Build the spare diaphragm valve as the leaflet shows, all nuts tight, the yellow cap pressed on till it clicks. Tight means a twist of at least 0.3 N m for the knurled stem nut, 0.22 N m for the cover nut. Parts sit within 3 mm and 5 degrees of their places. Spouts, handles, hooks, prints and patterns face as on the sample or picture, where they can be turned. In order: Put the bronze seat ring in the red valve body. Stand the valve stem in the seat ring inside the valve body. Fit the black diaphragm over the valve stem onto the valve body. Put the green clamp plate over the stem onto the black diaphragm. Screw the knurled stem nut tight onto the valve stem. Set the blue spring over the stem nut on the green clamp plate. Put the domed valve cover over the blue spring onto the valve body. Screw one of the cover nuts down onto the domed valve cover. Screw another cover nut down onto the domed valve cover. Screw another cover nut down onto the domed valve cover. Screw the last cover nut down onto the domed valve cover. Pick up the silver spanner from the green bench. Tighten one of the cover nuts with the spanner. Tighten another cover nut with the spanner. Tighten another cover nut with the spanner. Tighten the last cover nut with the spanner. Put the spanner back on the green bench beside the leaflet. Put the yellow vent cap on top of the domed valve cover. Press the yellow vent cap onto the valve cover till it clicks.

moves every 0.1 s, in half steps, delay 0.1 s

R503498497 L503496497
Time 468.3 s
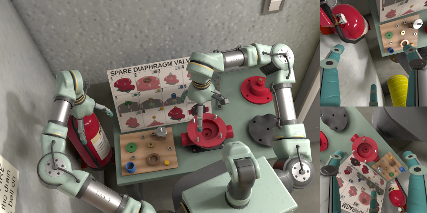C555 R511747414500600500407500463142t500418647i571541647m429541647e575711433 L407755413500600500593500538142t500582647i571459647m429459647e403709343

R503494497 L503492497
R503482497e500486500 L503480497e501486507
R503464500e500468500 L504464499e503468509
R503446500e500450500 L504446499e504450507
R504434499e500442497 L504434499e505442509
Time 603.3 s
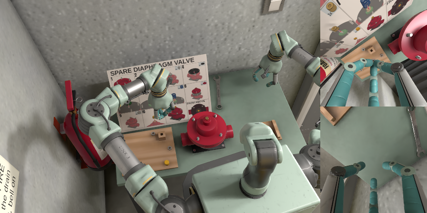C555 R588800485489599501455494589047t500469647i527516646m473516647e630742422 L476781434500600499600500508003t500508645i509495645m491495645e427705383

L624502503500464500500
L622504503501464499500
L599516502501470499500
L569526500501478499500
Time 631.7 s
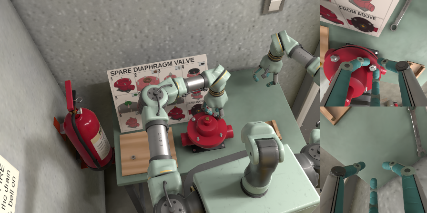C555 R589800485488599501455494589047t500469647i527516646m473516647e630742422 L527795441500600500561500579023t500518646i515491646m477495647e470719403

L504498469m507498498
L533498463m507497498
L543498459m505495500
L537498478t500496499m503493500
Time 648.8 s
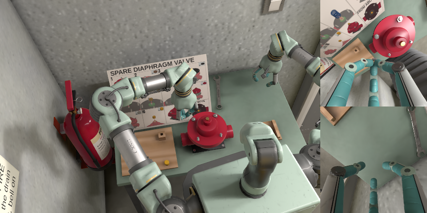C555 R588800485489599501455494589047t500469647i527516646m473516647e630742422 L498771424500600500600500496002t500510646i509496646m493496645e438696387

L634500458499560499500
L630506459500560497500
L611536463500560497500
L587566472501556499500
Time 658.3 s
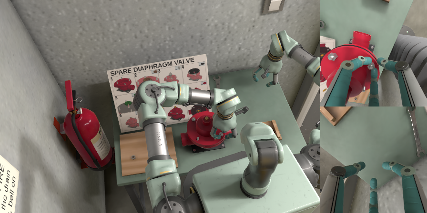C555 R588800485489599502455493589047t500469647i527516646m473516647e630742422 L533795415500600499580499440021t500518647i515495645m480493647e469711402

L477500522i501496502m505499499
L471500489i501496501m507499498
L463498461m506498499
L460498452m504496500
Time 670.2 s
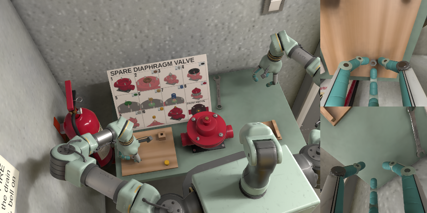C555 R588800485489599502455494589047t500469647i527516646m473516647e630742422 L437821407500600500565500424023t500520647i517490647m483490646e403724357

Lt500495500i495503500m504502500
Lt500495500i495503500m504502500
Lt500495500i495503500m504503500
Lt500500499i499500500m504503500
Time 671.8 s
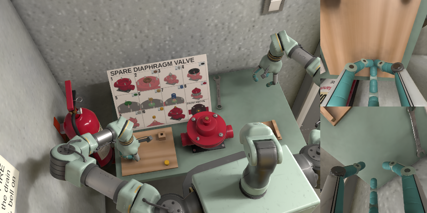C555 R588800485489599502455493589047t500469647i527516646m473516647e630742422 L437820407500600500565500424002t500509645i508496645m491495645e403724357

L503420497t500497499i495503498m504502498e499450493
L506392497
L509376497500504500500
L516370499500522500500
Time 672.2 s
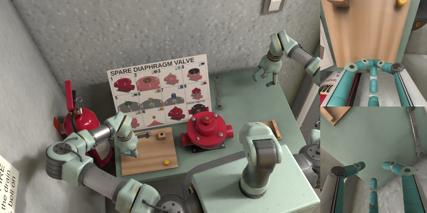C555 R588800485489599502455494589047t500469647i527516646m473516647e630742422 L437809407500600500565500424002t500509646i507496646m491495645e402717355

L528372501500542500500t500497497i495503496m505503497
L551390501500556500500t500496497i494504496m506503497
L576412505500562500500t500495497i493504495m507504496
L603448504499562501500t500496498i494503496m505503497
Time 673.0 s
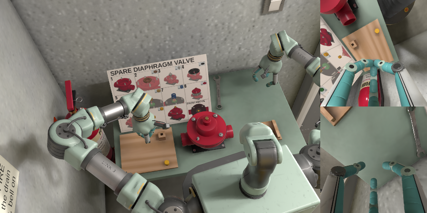C555 R588800485489599502455494589047t500469647i527516646m473516647e630742422 L458781409500600500518500402003t500509645i508496645m491495645e412698364

L631498505500562497500
L631498505501562499500
L629498505500562500500
L627502506500560500500
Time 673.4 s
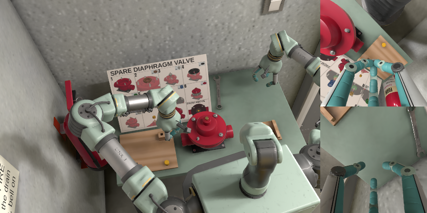C555 R588800485489599502455494589047t500469647i527516646m473516647e630742422 L483781410500600499477499403003t500509646i508496645m491495645e426697379

L619508506501556499500
L592520504500544497500
L558528500500530497500
L524524499500516500500
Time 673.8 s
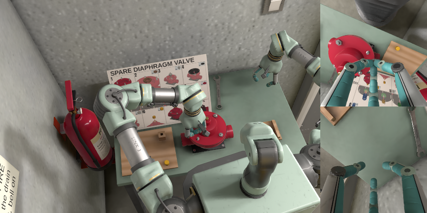C555 R588800485489599502455493589047t500469647i527516646m473516647e630742422 L505783412500600499446499416003t500509646i508496645m491495645e443697391

L506512497
L500502497501502499500
hold
hold
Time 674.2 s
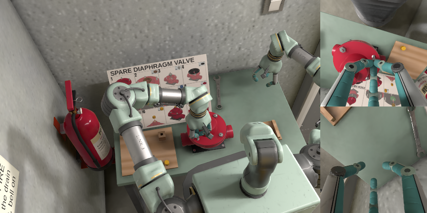C555 R588800485489599502455494589047t500469647i527516646m473516647e630742422 L508786412500600499440499420003t500509646i508496645m491495645e446699393

hold
L499502499
L499506499
L499510499
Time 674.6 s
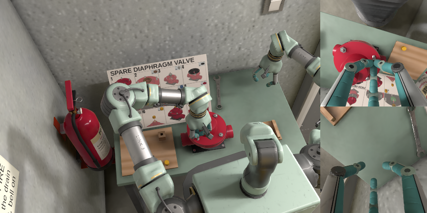C555 R588800485489599502455493589047t500469647i527516646m473516647e630742422 L508786412500600499440500420003t500509646i508496645m491495645e446699393

L500512500
L500512500
L499512499
L499512499
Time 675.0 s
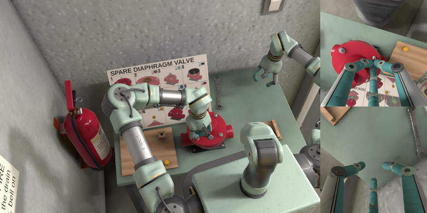C555 R588800485489599502455494589047t500469647i527516646m473516647e630742422 L508789412500600500440500420003t500509646i508496645m491495645e446701394

L499512496
L500512497
L499512496
L499512499
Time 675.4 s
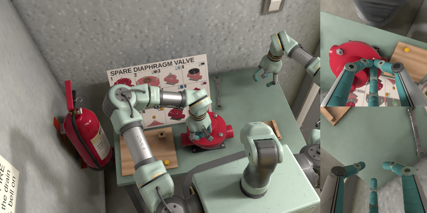C555 R588800485489599502455493589047t500469647i527516646m473516647e630742422 L508791412500600499440500420003t500509646i508496645m491495645e447703394

L499510499
L500506497
hold
L499498496
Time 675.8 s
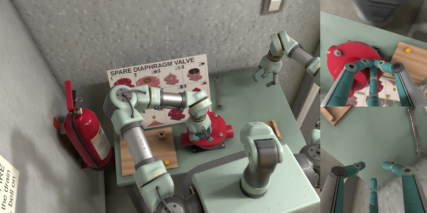C555 R588800485489599502455493589047t500469647i527516646m473516647e630742422 L508793413500600500440500420003t500509646i508496645m491495645e447704395

Lt500496498i495503497m505503497
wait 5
Lt500498498i497502498m503502498
Lt500503500i502499500m498499500
Lt500508501i507496501m494497501
L499502499t500509502i509495502m493496502
L497506500t500506501i507496502
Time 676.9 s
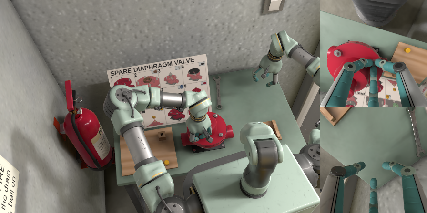C555 R588800485489599502455493589047t500469647i527516646m473516647e630742422 L508793412500600499440500420007t500512646i509495645m489494645e447704395

L494512511
L488512517501500501500
L486508508
L483502488
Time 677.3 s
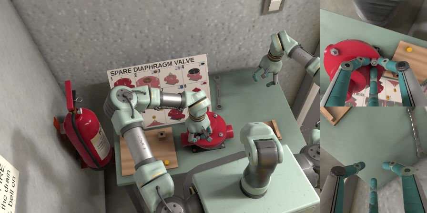C555 R588800485489599502455493589047t500469647i527516646m473516647e630742422 L507795414500600499440499420021t500520647i516491647m484491647e447706395

L482498464
L487498452i498501499
L506498466i497504499
L528498492i497506498
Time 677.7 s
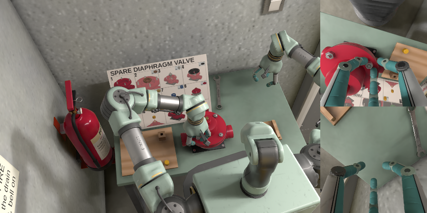C555 R588800485489599501455494589047t500469647i527516646m473516647e630742422 L505795409500600500440500420023t500519647i518487648m484491647e444705394

L549498514
L552498520i500501500
L528498523i500499500m504497499
L491498525m508498498
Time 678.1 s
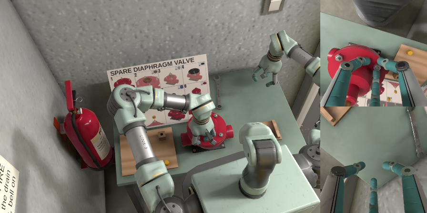C555 R588800485489599502455494589047t500469647i527516646m473516647e630742422 L511795411499600500440500420024t500519647i516492646m476495648e450706396

L465498533m508496499
L455498534m506494500
L463498513m504493500
L476498481t500494498m501497500
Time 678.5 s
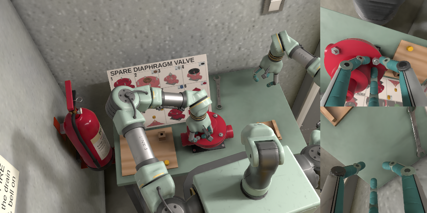C555 R588800484489599502455493589047t500469647i527516646m473516647e630742422 L507795416500600500440500420023t500522648i518493647m485492646e448706396

L487498452m499499500
L491496445t500499500i496499500m498501501
L508498462i498504499
L527498488t500501500i496506498m499501500
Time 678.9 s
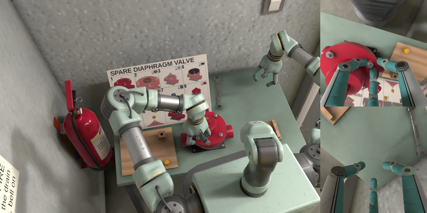C555 R588800485489599501455494589047t500469647i527516646m473516647e630742422 L505795410500600500440500420023t500518646i517485648m485490647e445705394

L546498511i497505499
L552498520i500502500
L528498523i502501500m504498499
L491498525i502500500m508498498
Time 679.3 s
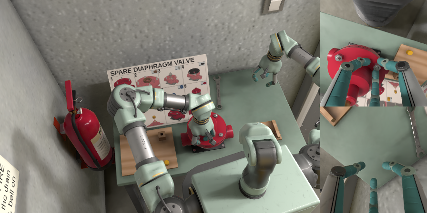C555 R588800485489599502455494589047t500469647i527516646m473516647e630742422 L511795412499600500440500420023t500519646i514491646m478494647e450706396

L465498533m509494499
L455498534m507492499
L463498513t500496499m504493500
L476498481t500495498i497499499m501498500
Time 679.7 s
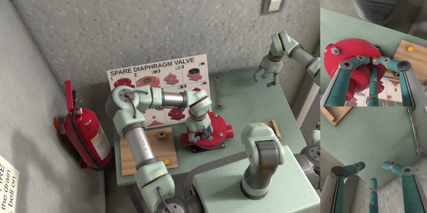C555 R588800484489599502455493589047t500469647i527516646m473516647e630742422 L507795416500600500440499420023t500522647i519493647m487490646e448706396

L487498452t500498500i497498500m497501501
L491496445i496499500
L508498462i498504499
L527498488i497506499
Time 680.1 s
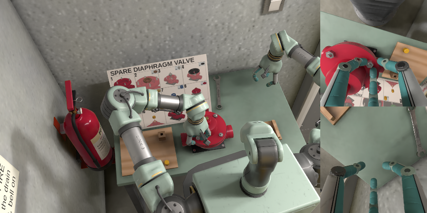C555 R588800485489599501455494589047t500469647i527516646m473516647e630742422 L505795410500600500440500420023t500519647i517486648m485491646e445705394

L546498511i498505499
L552498520i500502500
L526498525
L492498527i501499500m509497498
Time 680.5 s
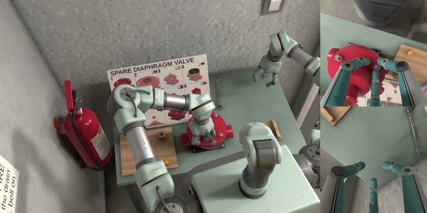C555 R588800485489599502455494589047t500469647i527516646m473516647e630742422 L511795411499600500440500420023t500519647i515491647m478493648e450705396

L465498533m509494499
L455498534m507492499
L463498513t500496498m503493500
L479498484t500494498m500498501
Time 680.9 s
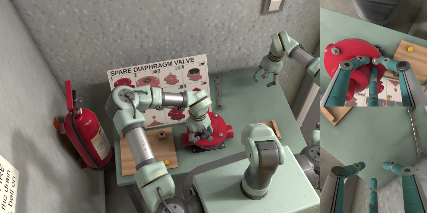C555 R588800484489599502455493589047t500469647i527516646m473516647e630742422 L507795416500600500440499420022t500522648i518493647m487490646e448706395

L495498463t500497499m497501501
L502498462t500499500i496499499m497502501
L502498470t500501500i498503499
Li498504499
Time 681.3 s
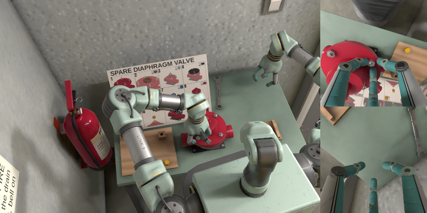C555 R588800485489599501455494589047t500469647i527516646m473516647e630742422 L506796412500600500440500420021t500517647i516486647m485490647e446705394

Li498505499
Li498504499
hold
hold
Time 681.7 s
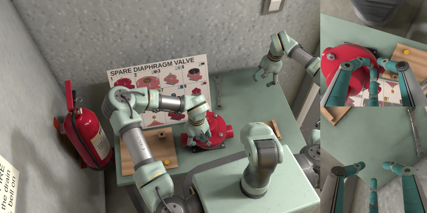C555 R588800485489599502455493589047t500469647i527516646m473516647e630742422 L506796410500600500440500420021t500518646i516491646m484490647e446705394

hold
Li499501500
L499498496
Li499500500
hold
Li500499500
hold
Lm501501499
L504498496i500499500
L516498496
L530498499
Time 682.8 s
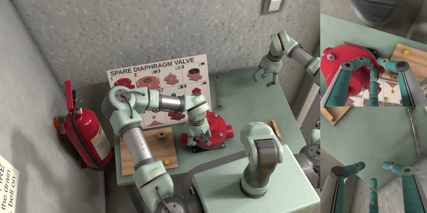C555 R588800485489599502455493589047t500469647i527516646m473516647e630742422 L506796410500600500440500420020t500518646i515492647m484490647e446705394

L544498505i501500500
L536498512
L508498520m507499498
L474498528m508499498
